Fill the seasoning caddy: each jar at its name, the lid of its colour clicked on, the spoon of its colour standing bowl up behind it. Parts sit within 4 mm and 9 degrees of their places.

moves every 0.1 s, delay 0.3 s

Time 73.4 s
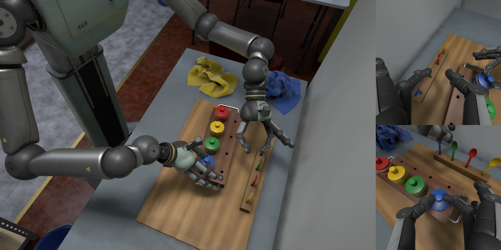C556 R517683344570567523532499405011t500486644i523577645m500515645r477579645e396658328 L555673347503562421400501497028t500524645i523398629m500478647r477397629e521651467

R499491502
R499491502
Rt500521489m500467482r500499500
Rt500516493i500498501m500475488r500498500
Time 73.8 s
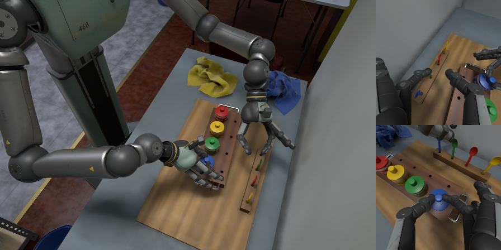C556 R517683344568570522532499405011t500486644i523577645m500514645r477579645e398657327 L556673346503562422400501497028t500524645i523398629m500478647r477397629e522651467

Rt500510496m500483493r500498501
Ri500499501
hold
Rt500511496i500501500 L499499500
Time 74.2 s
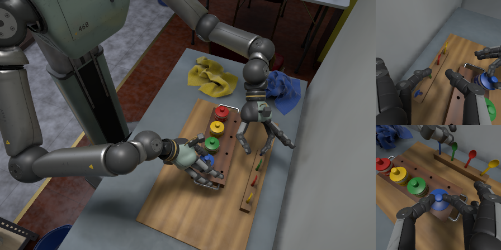C556 R517681344568570522532498405011t500486644i523576645m500514646r477577645e398656326 L555673346503562422400501497028t500524645i523398629m500478647r477397629e521651467

R499501501r500501499 L498500495500501500500
R499504501 L497501487500502500500
R499506500 L495503474500504500500
R499505500t500509497m500487495 L494505464501506500500
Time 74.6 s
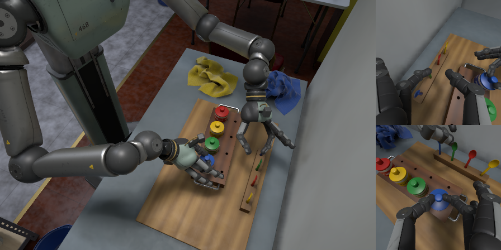C556 R517681344568570522532498405012t500485644i523577646m500514646r477576646e398656326 L555673346503562422400501497028t500524645i523398629m500478647r477397629e522651466

Rt500503499m500495499r500499500 L495505463501506500500
Rt500499500m500501500r500499501 L495504468501505500500
R499500501 L496504475501504500500
Rt500499500 L497502482500503500500
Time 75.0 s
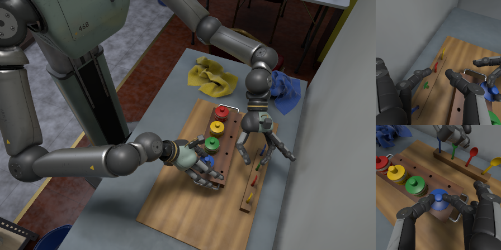C556 R517683344568570522532498405012t500485644i523577645m500515646r477577645e397657327 L554674334497563422400500504028t500524645i523398629m500478647r477397629e522645453

Rt500499500m500501500 L498501489
Rt500496500m500503500 L498500494500501500500
Rt500492500i500508496m500506500r500509496 L498499497
Rt500491500i500516492r500517490
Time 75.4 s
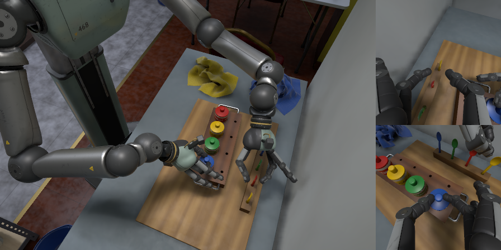C556 R517683344568570522532498405015t500484644i523577645m500516646r477577646e397657327 L552676323492563423400500510028t500524645i523398629m500478647r477397629e522640444

Rt500494500i500517490m500503500r500517490
Rt500498500i500513491r500512492
Rr500511491
Ri500506495r500508493
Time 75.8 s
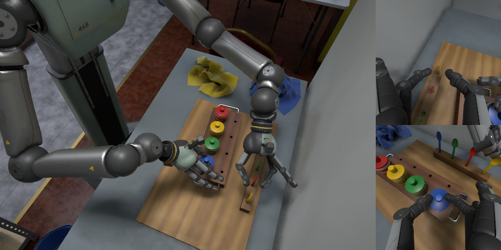C556 R517683344568570522532498405027t500477645i523588640m500522646r477587641e397657327 L552676321492564423401500511028t500524645i523398629m500478647r477397629e522639443

Rr500507494 L499500501
Ri500506495
hold
hold
